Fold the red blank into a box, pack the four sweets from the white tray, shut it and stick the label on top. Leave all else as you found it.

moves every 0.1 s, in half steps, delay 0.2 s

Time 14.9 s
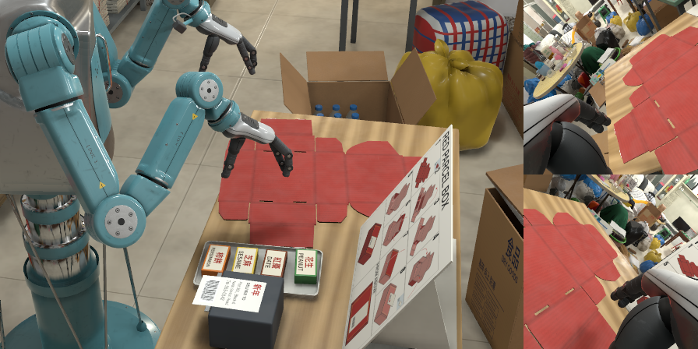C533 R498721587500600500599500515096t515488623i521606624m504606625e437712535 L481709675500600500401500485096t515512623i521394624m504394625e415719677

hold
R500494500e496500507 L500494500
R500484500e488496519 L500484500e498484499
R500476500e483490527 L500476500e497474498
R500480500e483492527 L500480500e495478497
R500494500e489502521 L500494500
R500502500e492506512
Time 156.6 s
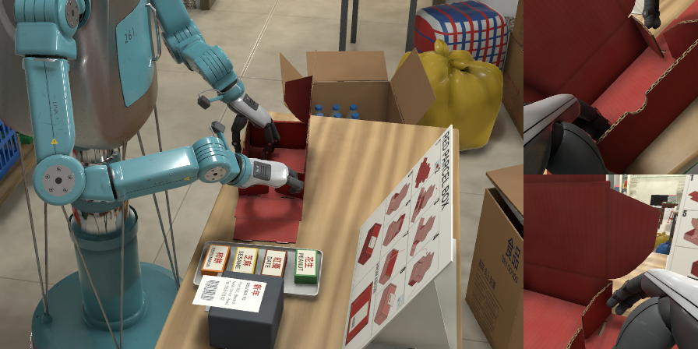C533 R507742600507577564599499490072t515503625i521590626m504590626e409706557 L497749653490600501402490519046t515484625i522423626m504423626e454713726

R494500432508520491500m500496500 L495500504502498504500t500487499i500514499m500513499
R491498433510524488500t500503500m500498500 L487500501t500494499i499507499m500503499e501500498
R491500433510528488500t500516499i500490500m500494499 L487498499502496501500t502478493i499516495m500508497e501500498
R491500433511530486500t500501500i500499500m500499500e454502509 L488500500t504465485i499523491m501512495
R490500434511530486500m500501500 L486500500500496500500t504465483i499523490m501513495
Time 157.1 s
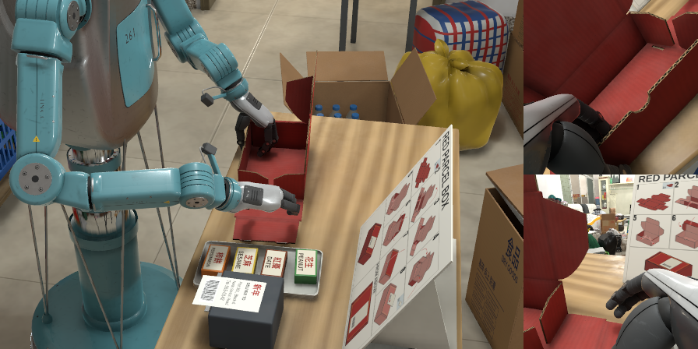C533 R506741582527570566595492469053t515515625i521582626m504583625e399703553 L496749654488599502402488517008t516463621i521442623m504437624e455713726

R490500434511528486500 L486498500500496500500t503476488i499517493m500509497
R493500434511528486500 L488498500t503480490m500505499
R491500433511530486500m500501500 Lt502483493i500515495
R492500450509524489500 Lt501489495i499510496m500502500
R496502476 Lt500495498i499506498m500499501
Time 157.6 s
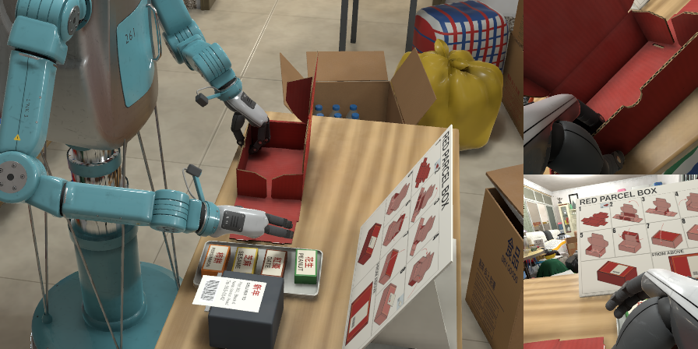C533 R505740565551559563583485447062t515509625i521586626m504585625e390703555 L493749654488599502402488515000t516457621i521445623m504444622e453714725

R500502496501502498500 Lt499500500i500503499m500498501
Lt500503501i500501500m500497501
R500500500 Lt501492497i500507497m500501499
Lt503478489i499515493m500507497
Lt504472484i499520490m500509496
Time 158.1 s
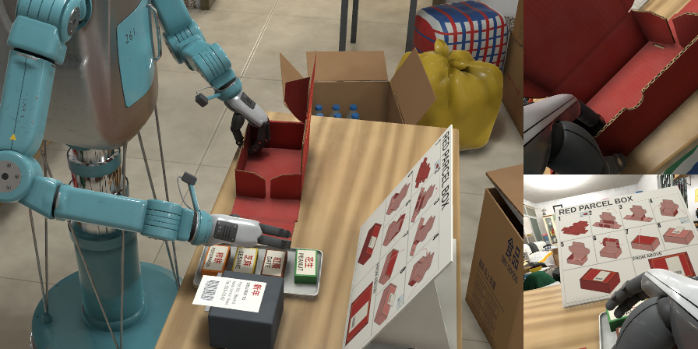C533 R505740562555556562580484443062t515508625i521586626m504586625e389703556 L493749654488599502402488515000t516459621i521445623m504443623e453714725

hold
R503504507500502500500 L500490500t504472484i500522489m501508497
R505510518500504500500 L502474501i499522489m501509497
R508516524500504500500 L507464507500502500500t504471484i499523489
R509518527500504500500 L516468520500504500500m500509496
